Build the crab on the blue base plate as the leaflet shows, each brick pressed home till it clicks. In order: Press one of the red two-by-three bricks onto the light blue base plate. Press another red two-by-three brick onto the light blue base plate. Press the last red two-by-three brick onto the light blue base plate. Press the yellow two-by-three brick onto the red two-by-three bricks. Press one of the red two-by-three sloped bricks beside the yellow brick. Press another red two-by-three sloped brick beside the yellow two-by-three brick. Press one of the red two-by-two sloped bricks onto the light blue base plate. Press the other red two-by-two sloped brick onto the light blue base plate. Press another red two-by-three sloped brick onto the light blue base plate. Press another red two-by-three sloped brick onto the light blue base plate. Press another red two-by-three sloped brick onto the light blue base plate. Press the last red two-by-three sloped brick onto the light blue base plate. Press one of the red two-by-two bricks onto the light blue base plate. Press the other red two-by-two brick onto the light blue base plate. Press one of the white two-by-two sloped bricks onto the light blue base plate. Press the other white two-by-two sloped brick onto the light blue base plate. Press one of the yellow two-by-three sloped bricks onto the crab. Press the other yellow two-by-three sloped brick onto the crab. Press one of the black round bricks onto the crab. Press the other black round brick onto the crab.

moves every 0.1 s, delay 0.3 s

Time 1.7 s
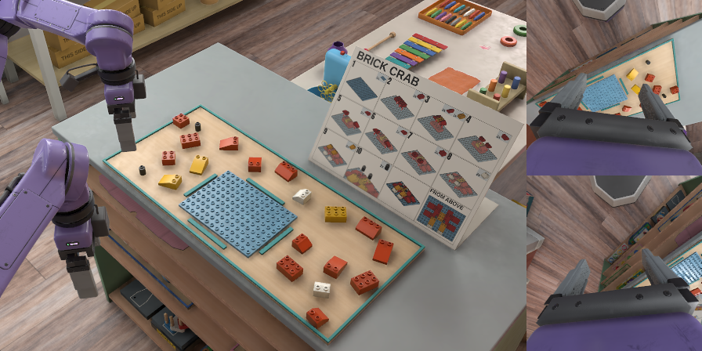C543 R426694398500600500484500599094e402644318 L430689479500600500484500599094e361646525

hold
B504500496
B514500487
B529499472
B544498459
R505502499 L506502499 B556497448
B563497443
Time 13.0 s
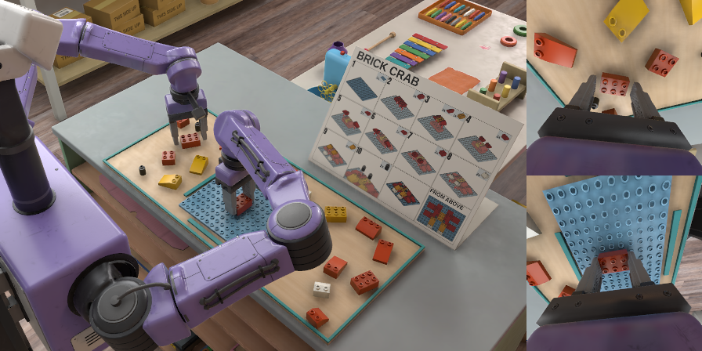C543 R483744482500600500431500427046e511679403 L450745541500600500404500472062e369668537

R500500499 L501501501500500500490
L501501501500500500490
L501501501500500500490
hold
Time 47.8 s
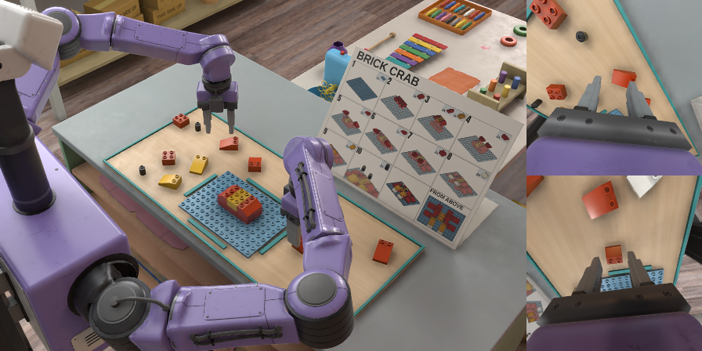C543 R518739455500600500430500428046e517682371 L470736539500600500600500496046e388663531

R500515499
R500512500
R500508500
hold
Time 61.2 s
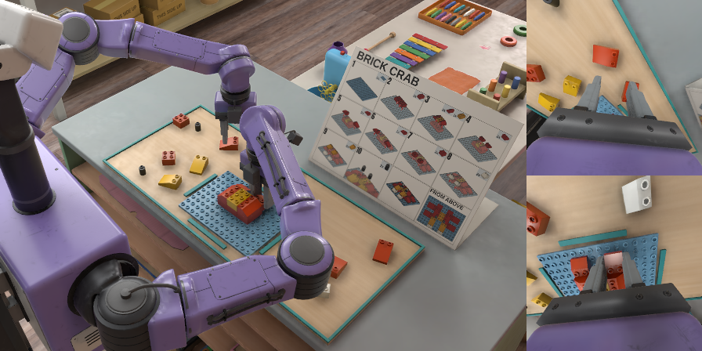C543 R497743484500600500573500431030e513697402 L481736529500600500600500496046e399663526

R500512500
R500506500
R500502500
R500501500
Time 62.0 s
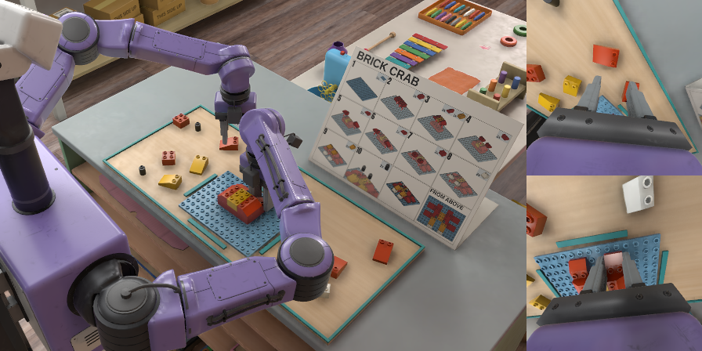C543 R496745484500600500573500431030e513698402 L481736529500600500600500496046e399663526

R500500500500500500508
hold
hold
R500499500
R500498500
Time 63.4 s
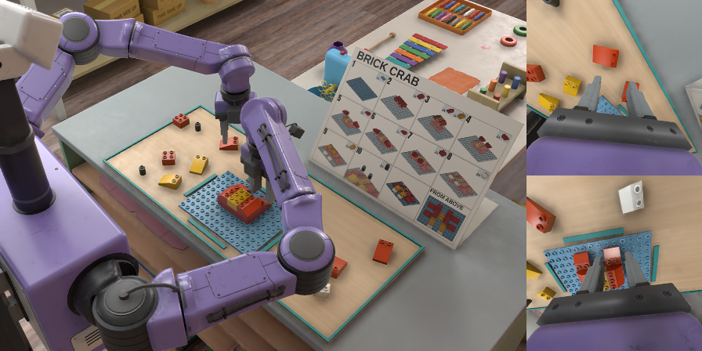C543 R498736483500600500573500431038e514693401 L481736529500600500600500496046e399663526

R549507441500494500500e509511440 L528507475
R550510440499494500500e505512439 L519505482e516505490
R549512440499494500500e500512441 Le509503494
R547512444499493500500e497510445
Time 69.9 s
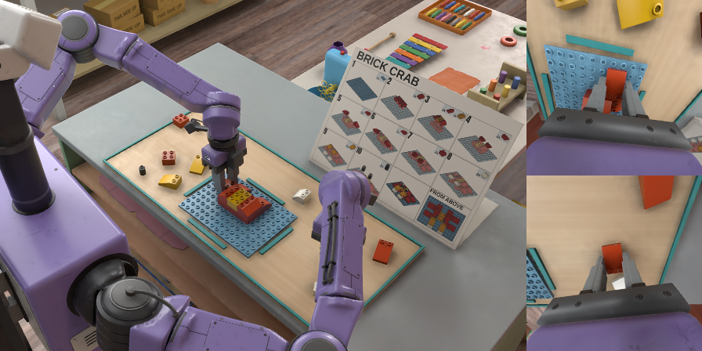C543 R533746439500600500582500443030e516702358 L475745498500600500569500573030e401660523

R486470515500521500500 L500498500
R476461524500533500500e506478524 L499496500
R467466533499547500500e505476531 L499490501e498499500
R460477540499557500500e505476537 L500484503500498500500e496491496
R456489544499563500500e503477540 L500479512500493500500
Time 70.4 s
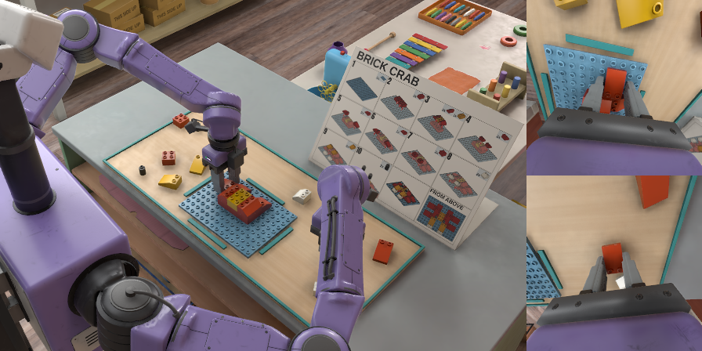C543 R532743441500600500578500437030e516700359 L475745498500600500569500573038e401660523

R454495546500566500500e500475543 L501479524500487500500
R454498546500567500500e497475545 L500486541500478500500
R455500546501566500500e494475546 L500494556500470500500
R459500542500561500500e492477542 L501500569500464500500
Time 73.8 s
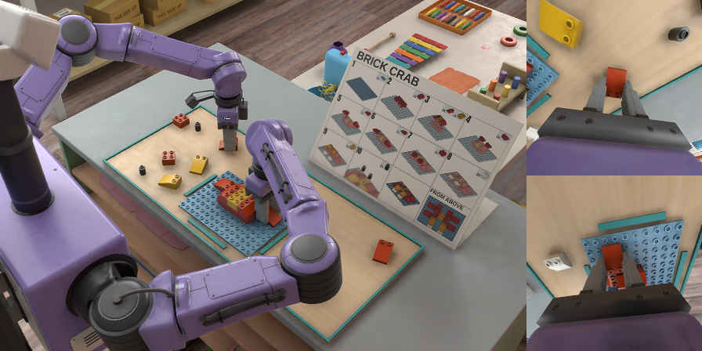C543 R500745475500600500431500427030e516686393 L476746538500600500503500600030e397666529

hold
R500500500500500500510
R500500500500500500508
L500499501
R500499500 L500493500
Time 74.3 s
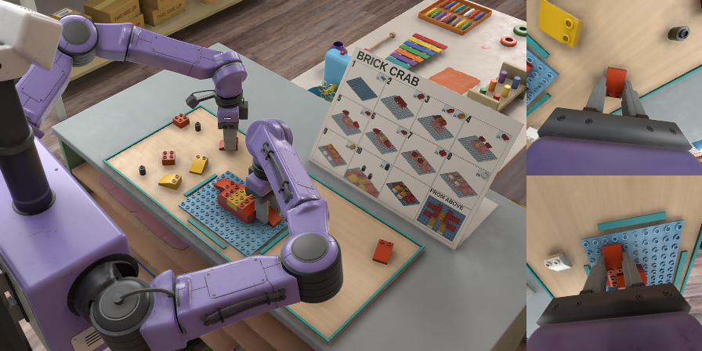C543 R500745475500600500431500427030e516685393 L476746538500600500503500600030e397666529

R500496500 L499484498500501500500
R501490500 L498471489500505500500
R503483499500502500500 L496462477500509500500
R511479495500507500500e500492494 L493466461500516500500
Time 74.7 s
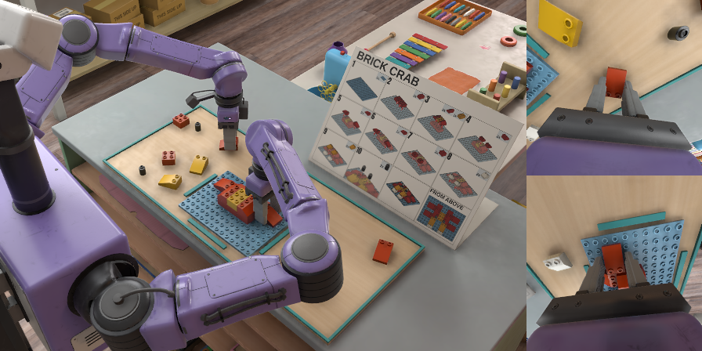C543 R500745475500600500431500427038e516685392 L476746538500600500503500600030e397666529

R522480491500513500500 L491476447500522500500
R539487485500522500500 L488489436500527500500
R553493480500530500500 L488496430500530500500
R564499475500537500500e504498473 L487499427500531500500
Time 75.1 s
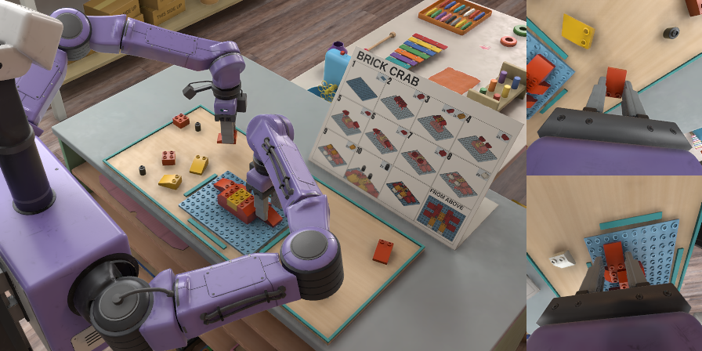C543 R501741475500600500430500429038e516683392 L475736533500600500511500599030e394661527

R570501473500541500500e504501474 L488500428500531501500
R573503472500542500500e503503477 L488500433499529501500
R575503472500543500508e502502482 L489500441499525501500
R575504472500543500500e501502486 L492500457499519500500
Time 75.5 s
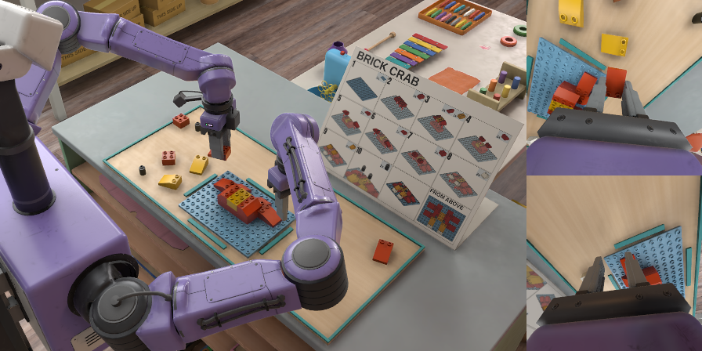C543 R514737469500600500413500451038e516681385 L471733513501600501540499592030e391656525

R573503472500542500500e501502492 L495500471499512500500
R567503474500539499500e501502497 L497500485
R559502478500534499500e500501501 L499500493500503500500
R544502484500525499500e500502503 L499500498500501500500
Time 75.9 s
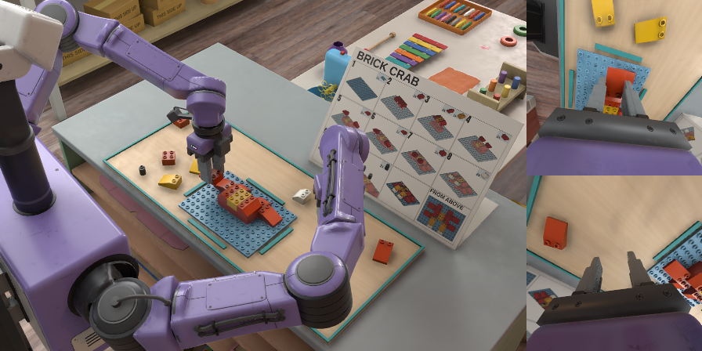C543 R538738460499600500400499495046e517682379 L468733493500600500565500576030e393653522

R529501489500517499500
hold
R506500498
hold
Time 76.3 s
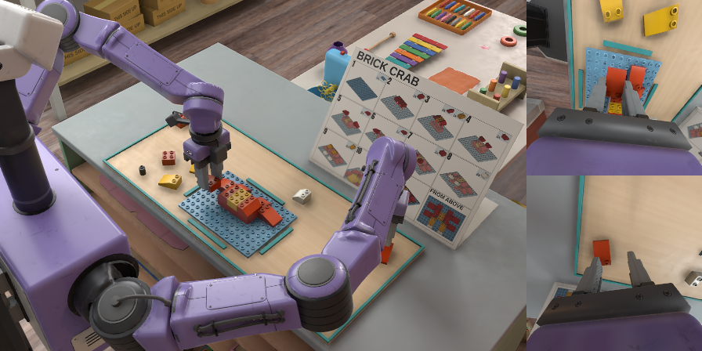C543 R557739452499600500406499534046e517683378 L467733489500600500569500573030e394653522

hold
hold
R500505500 L500508500
R500510500 L500516500
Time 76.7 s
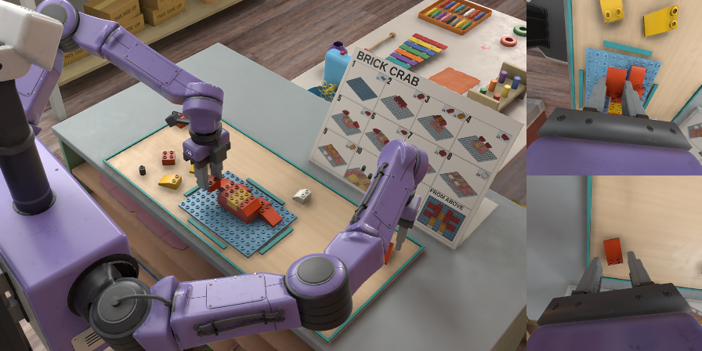C543 R561739451500600500409500541046e517683379 L467733489500600500569500573030e394653522

R500516499 L500523500
R500518499 L501524500
R500516500 L501520499
R499512500 L501515499
R499507500 L500510499
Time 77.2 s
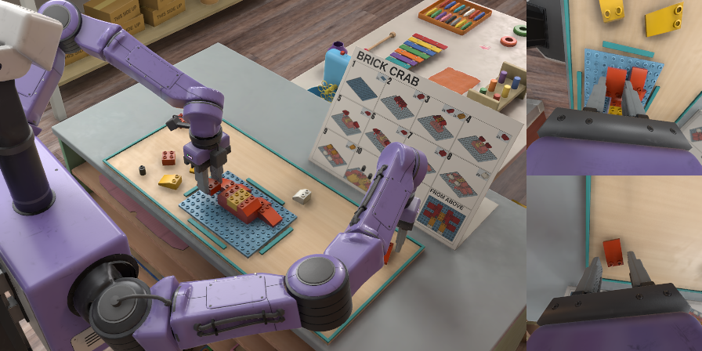C543 R561741451500600500409500541046e517684379 L467737489500600500569500573030e395654522

R499504500500500500460 L500508500
R500502500500500500460 L500509500
R500501500500500500460 L500511500
R500500500500500500490 L500513500
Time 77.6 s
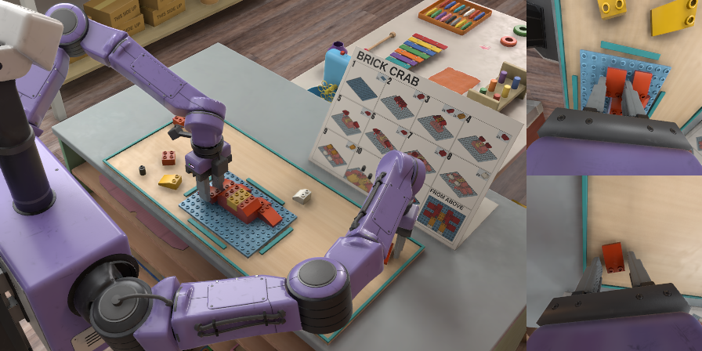C543 R561746451500600500409500540046e518685379 L467743489500600500569500573030e397657523

R500500500500500500490 L500515500
R501500501499500500490 L500508500
L500502500
L500501500
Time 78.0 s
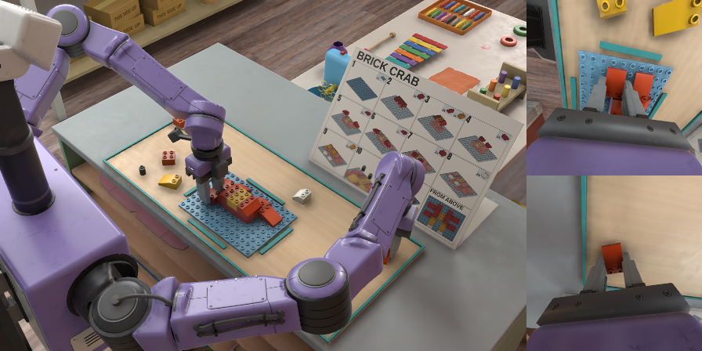C543 R561746451500600500409500540030e518685379 L467744489500600501569499572030e398657523

hold
hold
hold
hold
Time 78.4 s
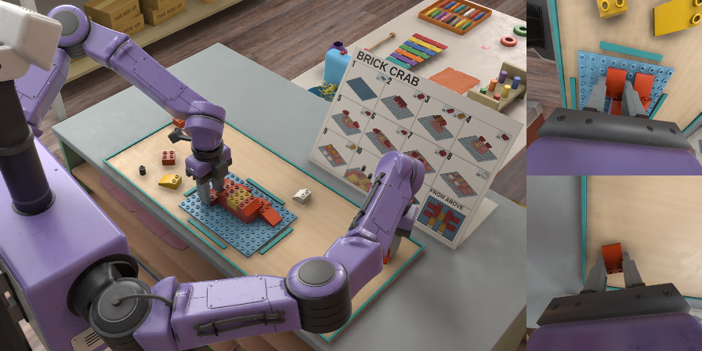C543 R561746451500600500409500540030e518685379 L467744489500600500569500573030e397657523

hold
R499493500501499501500 L500500500500499500510
R496484501501498501500 L500500500500499500508
R487470503501493500500e499490494 L500499500
R474462505500487500500e498485493 L499496500
R456465509500478500500e498487489 L499489501500501500500
R440477511499470500500e498490488 L497483503500502500500
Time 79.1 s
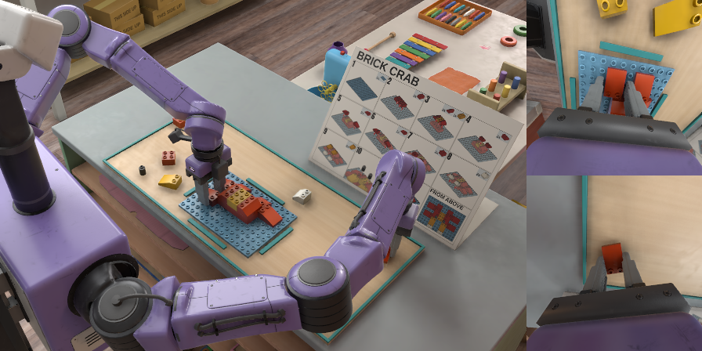C543 R561745451500600500408500540030e518685379 L467745489500600500568500573038e397657523

R427489514499463500500e499495491 L491480509500506500500
R420496516499459500500e499496495 L483481518500512500500
R417499517500458501500e500499503 L470487531500521500500
R415499518500457501500e500500508 L459494543500529500500
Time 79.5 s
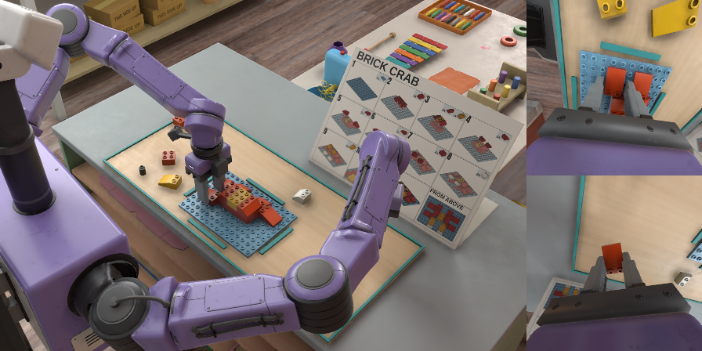C543 R550734453500600500402500522030e517681376 L467742489500600500569500573038e396656523

R414500518500457501500 L451500551500535500500
R415500517500457501500 L447503554500538500500
R422501515499461501500 L449504552500537501500
R432501513499466501500e498500524 L454505546500533501508
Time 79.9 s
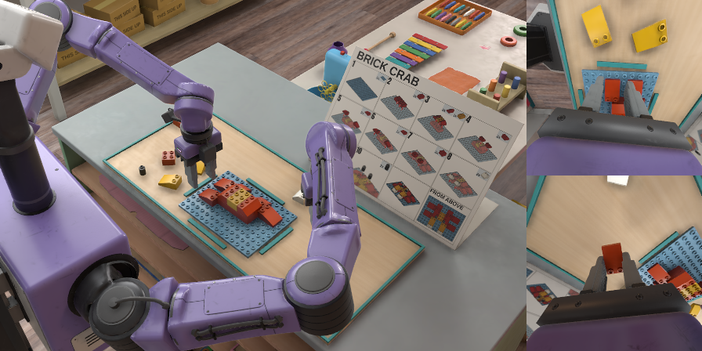C543 R525733459501600500402501478030e517680375 L460737497500600500581499559038e386655527

R450500510500475500500 L466504534500525501500
R467500506500483501500 L477503523500517501500
R483500503500491501500 L488502512
hold
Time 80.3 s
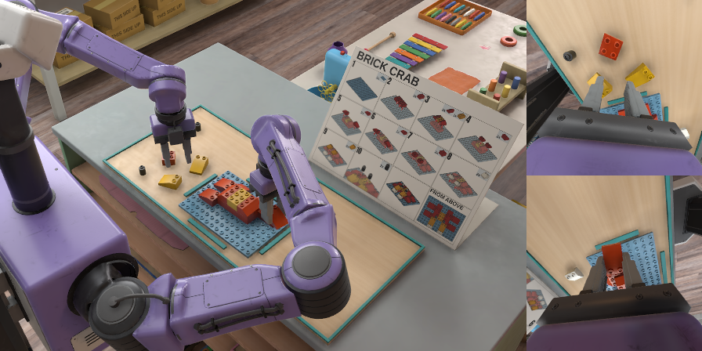C543 R500733464500600500421500439030e516679382 L444738514501600500597499523046e366658532

hold
hold
hold
hold
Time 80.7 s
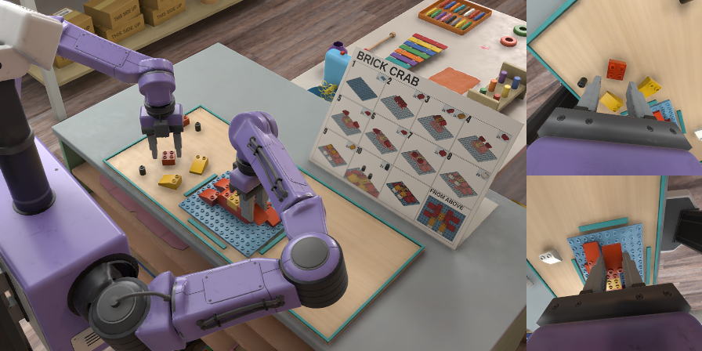C543 R492733466500600500431500428030e516679386 L439739520500600499600500509046e359661533

hold
R500508500 L500505501
R500516499 L500510502501501500500
R500523499 L500516502
R500524500501500499500 L500517501
R499521501 L500515500
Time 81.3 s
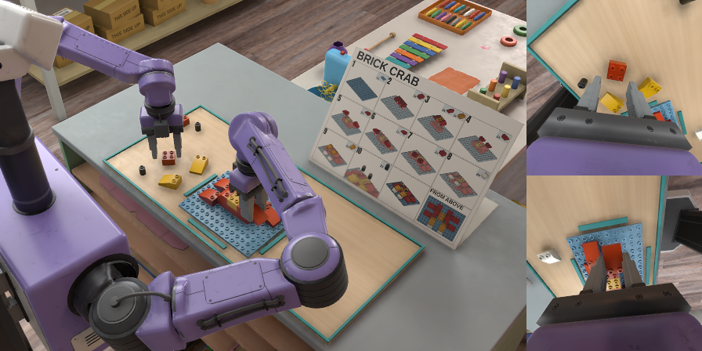C543 R492734466500600499431499428030e516679386 L439740520500600500600500509046e359661533

R498516501 L500512500
R499511501500500500500e501509503 L500508500
R500508500 L500505500500500499460
R500509500 L500502500500500500460
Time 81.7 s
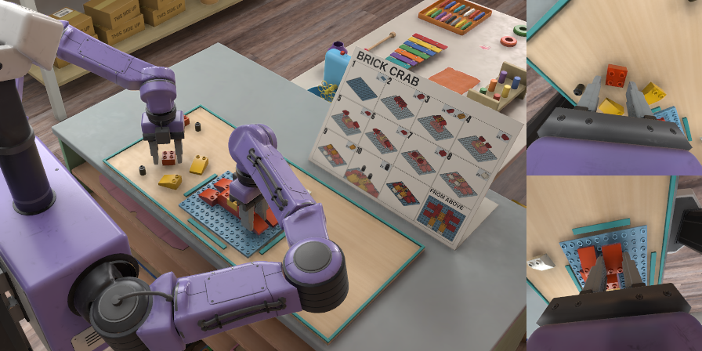C543 R492741466500600500431500428030e517682386 L439745520500600500600500508046e360662534

R500511500 L500501500500500500469
R500513500
R500514500
R500507500
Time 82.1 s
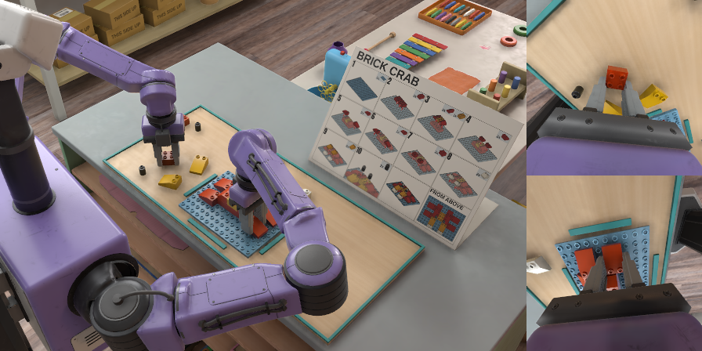C543 R491744466500600500431500428030e517685386 L439746520500600501600500508030e361663534

R500502500
R500500500 L501501501499500500500
hold
hold
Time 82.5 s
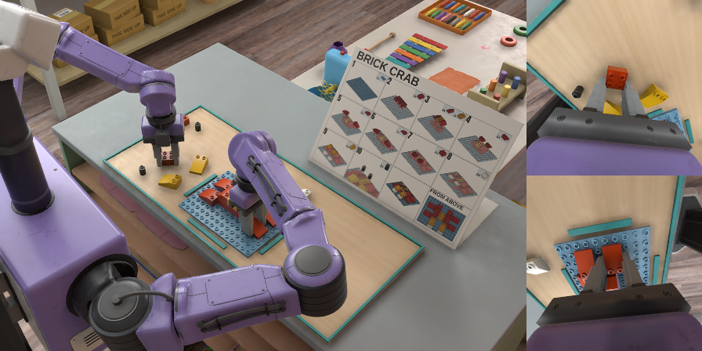C543 R491745466500600500431500428030e517685386 L438746520500600501600500508030e361663535

hold
R500500500500500500510
R500500500500500500508
hold
hold
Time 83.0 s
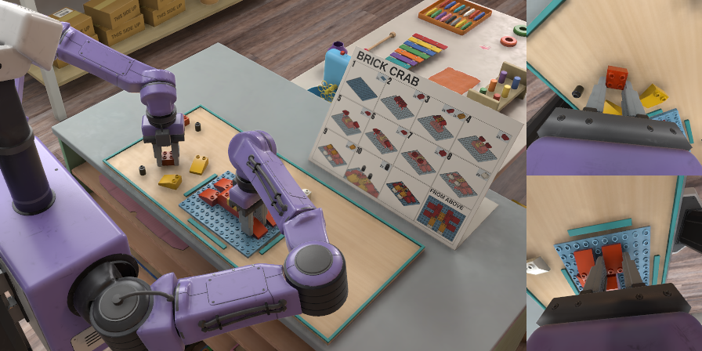C543 R491745466500600500431500428030e517685386 L439746520500600500600500508030e361663534

L500500500
R500498500 L501493500
R500496500 L502484498500502499500
R501489499 L507469490500506500500
R502483497500502500500 L513458480500511500500
R508480491500507500500e500491489 L524460465500519500500
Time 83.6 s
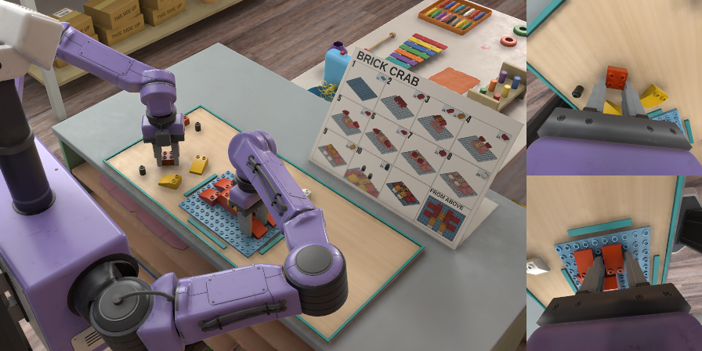C543 R491745466500600500431500428038e517685386 L439746520500600500600500508030e361663534

R516481482500513500500e501493479 L532471453500525500500
R527487470500522500500 L540485443500531500500
R538493458500530500500 L543494438500534500500
R545499449500537500500 L545498435500536500500
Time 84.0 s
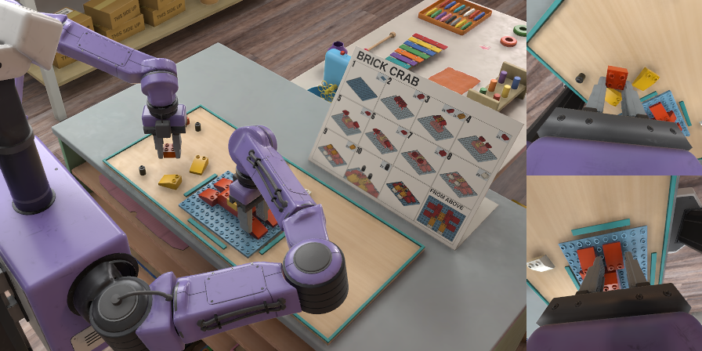C543 R492740465500600500430500429038e517682385 L442735516500600500600500498030e362658532

R550502444500540500500e495504437 L545500434499536499500
R551503442499542500500e492509437 L541500439499533499500
R551504442499542501508e489513440 L536502446499529499500
R547504446499539500500 L527505460499521499500
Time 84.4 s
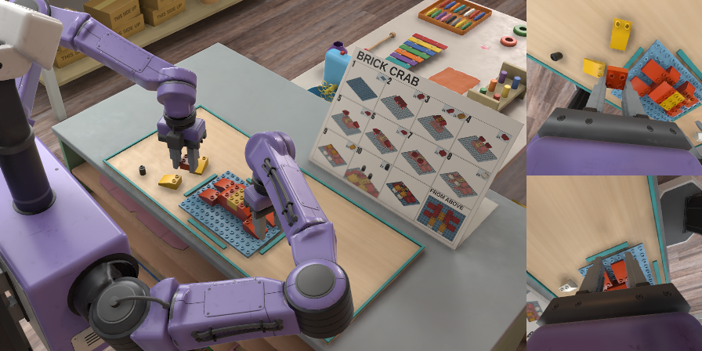C543 R502737454500600501413501451038e517681371 L454731498499600501594501465030e380653527

R541504452499534500500 L518508473499514499500
R530503465499525500500 L510507486499508499500
R520502477499517500500
R511501488 L501502499500501500500
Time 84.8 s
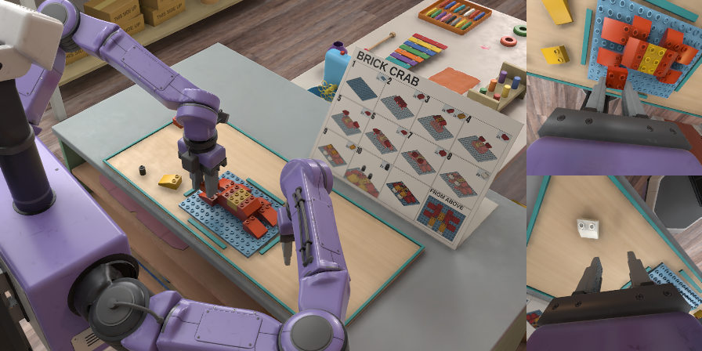C543 R518738436500600500400500494046e514684352 L466732480500600500577501436030e396652520

hold
hold
hold
hold
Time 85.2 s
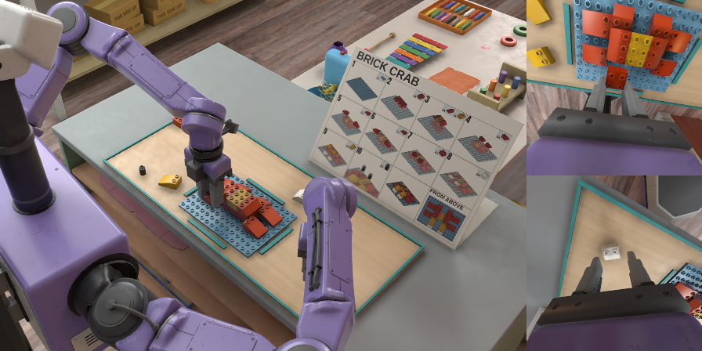C543 R525739427499600500401499517046e511686344 L468733476500600500572499431030e400653519

hold
L499507501
L499515502
L499522503
L500524503
L500520503
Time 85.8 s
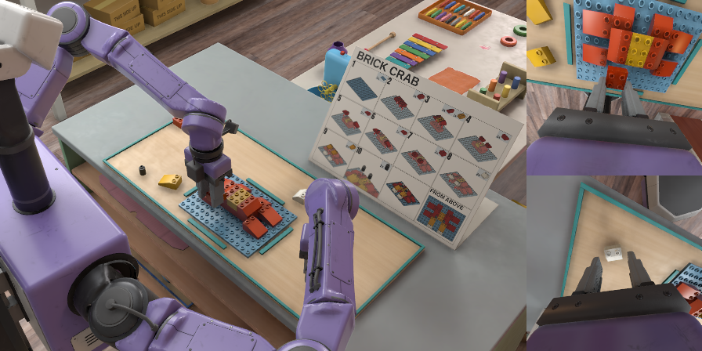C543 R526739426500600500402500518046e510686344 L468734476500600500573500431030e400653519

L500515502
L499510502
L500508501
L500508501
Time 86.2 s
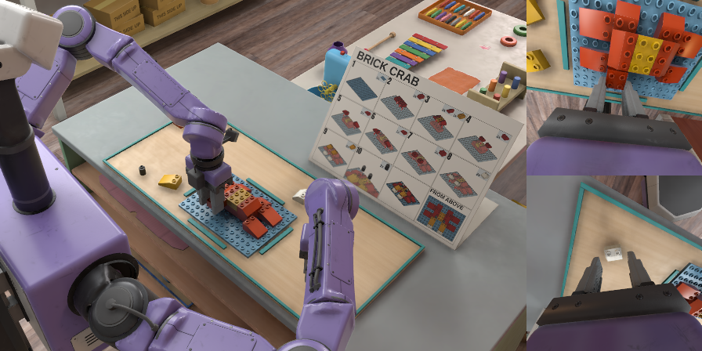C543 R526739426500600500402500518046e510686344 L468741477500600500573500431030e402656520

L500509500
L500510500
L500511500
L500506500
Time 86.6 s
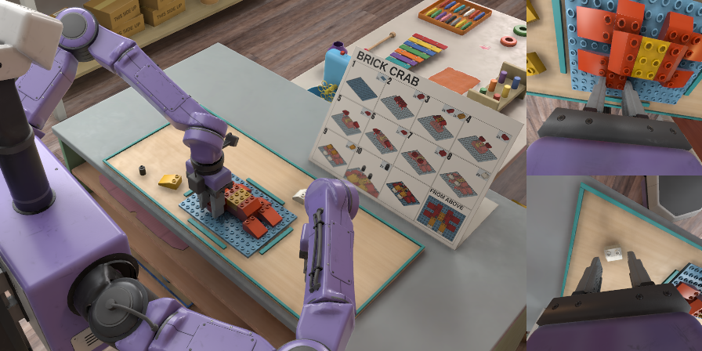C543 R526739426500600500402500518046e510686344 L468744478500600500573500431030e403658520

L500501500e499498498
hold
L500500500
hold
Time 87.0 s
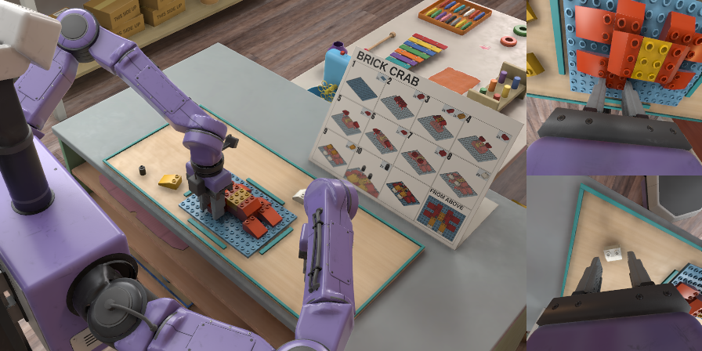C543 R526739426500600500402500518046e510686344 L468745477501600500573500431030e403658520

hold
hold
L500500500500501500510
L500500500500501500508
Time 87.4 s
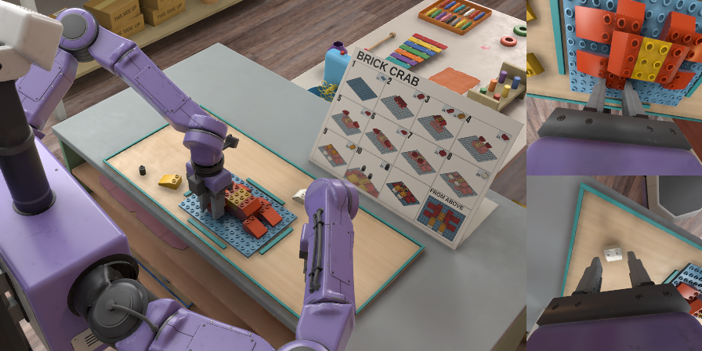C543 R526739426500600500402500518046e510686344 L468744477500600500573500431030e403657519

hold
hold
L499499500
L499498500
L499493500
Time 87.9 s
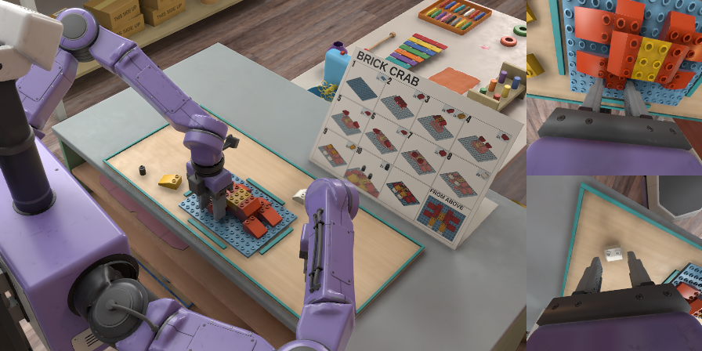C543 R526739426500600500402500518046e510686344 L468745477500600500572500431038e403657519

L499487501
L497476507
L494464518
L488461534
L481469551
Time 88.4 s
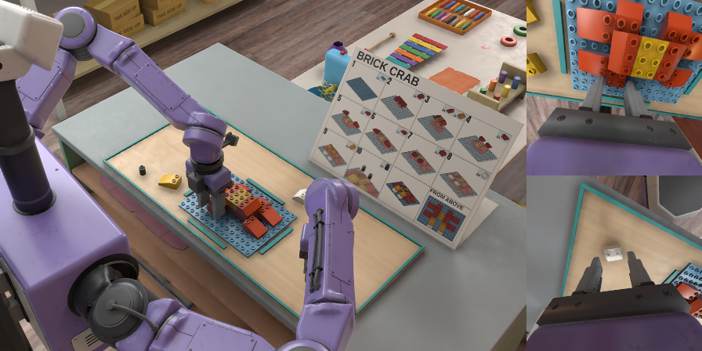C543 R526739426500600500402500518046e510686344 L468742478500600500572500431038e402657519

L475483565
L471495575500499501500
L470502580500499501508
L469507582
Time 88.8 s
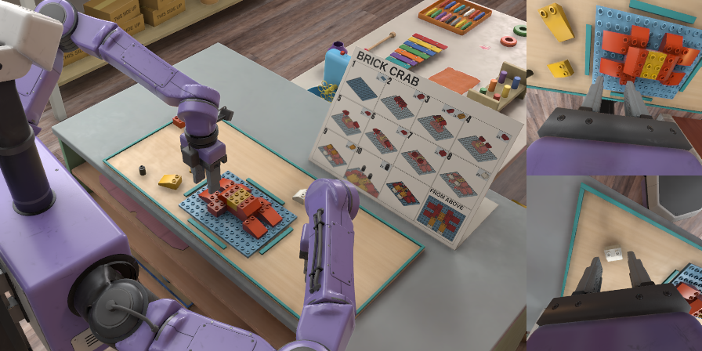C543 R526739426500600500402500518046e510686344 L464731488501600500572500431038e393653522

L469510582
L469514583
L469515583
L469516583
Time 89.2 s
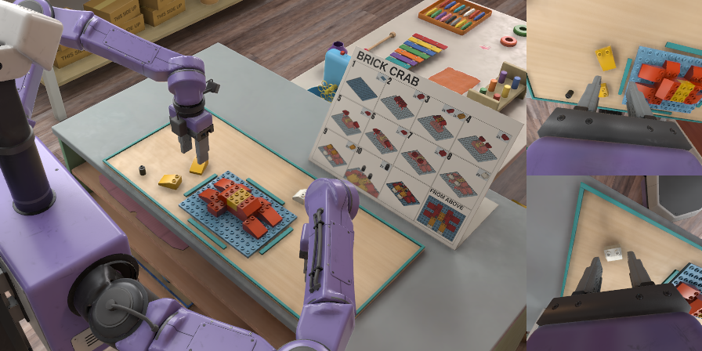C543 R526739426500600500402500518046e510686344 L456731513500600499573499431046e377656529

L470515579
L472513572
L477510558
L484507542
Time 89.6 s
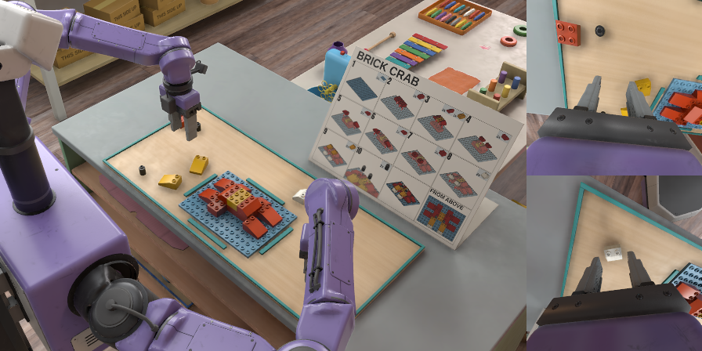C543 R526739426500600500402500518046e510686344 L447736538500600499573499431046e366661534

L491504525
L495502513
hold
hold
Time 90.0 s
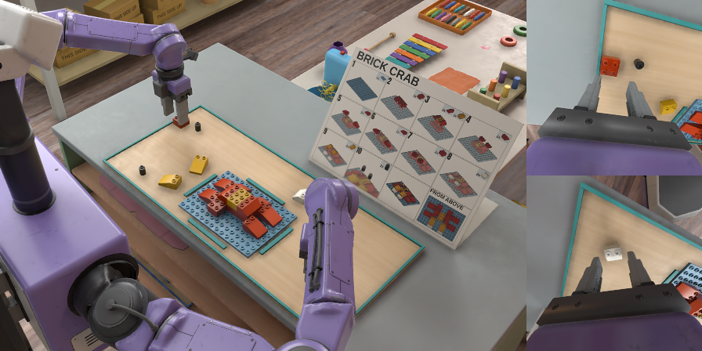C543 R526739426500600500402500518046e510686344 L440739556500600499573499431046e361665536

hold
hold
L501505500
L501510501
L501516501
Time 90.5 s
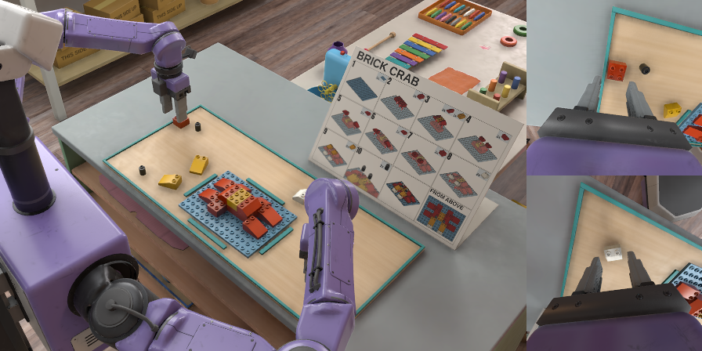C543 R526739426500600500402500518046e510686344 L439739559500600500573500431046e361666536

L501517501
L500516500
L500512500
L500508500
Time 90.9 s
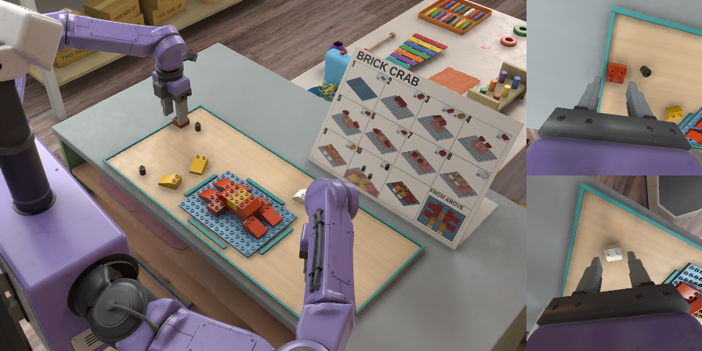C543 R526739426500600500402500518046e510686344 L440742559500600500573500431046e361667536

hold
L500502500
hold
L500500500500500500460
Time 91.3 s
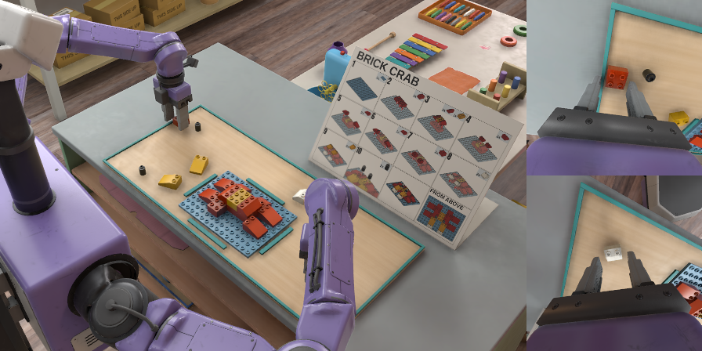C543 R526739426500600500402500518046e510686344 L440746559500600500573500431046e362668537

L500500500500500500460
L500500500500500500469
hold
hold
